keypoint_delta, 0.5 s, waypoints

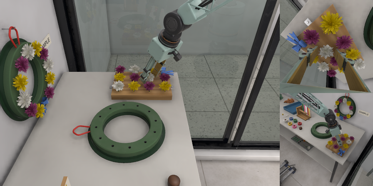R 46 608 944, -29 91 30, -72 0 -70, 69. Base. Camera 655, 0 61 80, 100 1 0

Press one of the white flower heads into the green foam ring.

R500494500492500492508500508
